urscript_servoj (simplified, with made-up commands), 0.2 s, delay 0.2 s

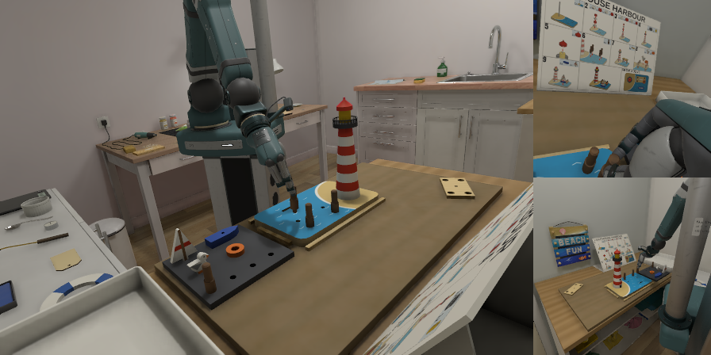R joints -45 22 127 -10 31, 404 386 981, -11 32 -94, 94 35 1, 2, tips 15 34 124, 16 57 125, 7 45 63. Torso joints 670. Base. Camera 1003 603 1239, -86 -39 -34, -37 92 -12
servoj([-0.7839, 0.3818, 2.2140, -0.1820, 0.5394])
rq_move(250)
set_thumb([0.015, 0.034, 0.124])
set_index([0.016, 0.057, 0.125])
set_middle([0.007, 0.045, 0.063])
set_torso([0.670])
set_base([0.000, 0.000, 0.0000])

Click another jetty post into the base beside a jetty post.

servoj([-0.9455, 0.3937, 2.2736, -0.2463, 0.5403])
rq_move(255)
set_thumb([0.016, 0.047, 0.120])
set_index([0.018, 0.045, 0.121])
set_base([0.000, 0.000, -0.0002])
